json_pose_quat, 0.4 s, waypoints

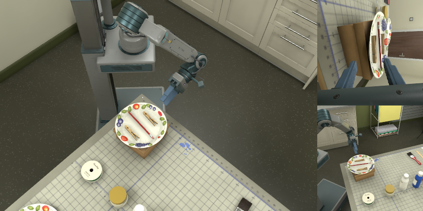R 202 -434 118, -64 -67 -39, -27 -28 92, 51. Camera 141 -1155 1223, 3 53 -85, 100 -4 1
{"arm": {"position": [0.202, -0.434, 0.118], "rotation": [0.515, 0.772, -0.312, -0.206], "gripper": 0.051}}

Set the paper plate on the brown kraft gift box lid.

{"arm": {"position": [0.223, -0.411, 0.170], "rotation": [0.514, 0.771, -0.312, -0.207], "gripper": 0.102}}
